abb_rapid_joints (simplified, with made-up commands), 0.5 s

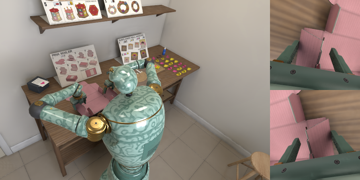R joints 117 46 -111 114 -112 77 -135, 507 -173 864, 13 14 -98, 2 -99 -14, 76. L joints 111 37 -104 113 -118 82 -124, 502 110 863, 15 -14 -98, 3 -99 15, 76. Torso joints 216. Base. Camera -344 540 1819, 48 -61 -64, -70 -70 13
T_ROB_R: MoveAbsJ [116.9,45.7,-111.0,113.8,-112.0,77.1,-135.1], v10, fine, tool0;
T_ROB_R: g_MoveTo 75.9;
T_ROB_L: MoveAbsJ [111.4,36.7,-104.1,112.9,-118.0,81.8,-124.0], v10, fine, tool0;
T_ROB_L: g_MoveTo 76.4;
Set_torso [216.0];
Set_base [0.0,0.0,0.0];

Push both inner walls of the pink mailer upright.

T_ROB_R: MoveAbsJ [119.6,47.0,-111.8,114.0,-111.4,80.2,-138.3], v40, fine, tool0;
T_ROB_R: g_MoveTo 78.8;
T_ROB_L: MoveAbsJ [113.9,38.4,-104.7,113.8,-117.0,84.1,-126.4], v40, fine, tool0;
T_ROB_L: g_MoveTo 80.2;
